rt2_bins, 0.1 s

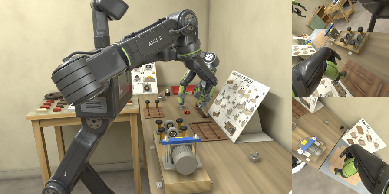R 386 -300 1170, -33 -10 -94, 90 27 -34, 26, tips 15 18 124, 15 75 126, 7 44 74, -10 40 66, -22 39 60. L 430 240 994, 0 -1 -100, 26 97 -1, 29, tips 15 -16 124, 15 -78 125, 6 -43 74, -10 -40 66, -22 -39 60. Base. Camera 399 -996 1407, -20 94 -29, 98 19 -5

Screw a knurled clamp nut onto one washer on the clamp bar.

0 128 128 128 128 128 128 185 128 128 128 128 128 128 128 128 128 128 128 128 128 128 128 131 136 118 128 127 129 177 128 128 128 128 128 128 128 128 128 128 128 128 128 128 128 128 128 128
